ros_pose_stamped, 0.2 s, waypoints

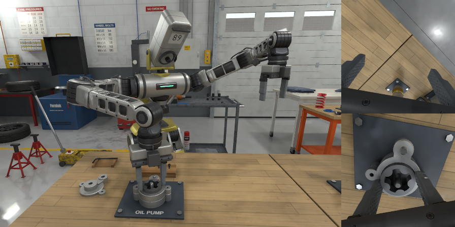R 529 -253 65, 0 0 -100, 13 99 0, 57. L 511 274 275, 0 0 -100, 0 100 0, 110. Base. Camera 986 -417 404, -86 43 -26, 45 89 -1
right_pose: {position: {x: 0.5287, y: -0.2535, z: 0.0654}, orientation: {x: 0.065, y: 0.998, z: -0.002, w: 0.002}}
right_gripper: {position: 0.0574}
left_pose: {position: {x: 0.5109, y: 0.2740, z: 0.2752}, orientation: {x: 0.001, y: -1.000, z: 0.000, w: 0.000}}
left_gripper: {position: 0.1100}
base: {forward: 0.0000, left: 0.0000, turn_left: 0.000}

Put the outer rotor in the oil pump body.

right_pose: {position: {x: 0.5286, y: -0.2535, z: 0.0642}, orientation: {x: 0.065, y: 0.998, z: -0.002, w: 0.002}}
right_gripper: {position: 0.0474}
left_pose: {position: {x: 0.5109, y: 0.2738, z: 0.2752}, orientation: {x: 0.001, y: -1.000, z: 0.000, w: 0.000}}
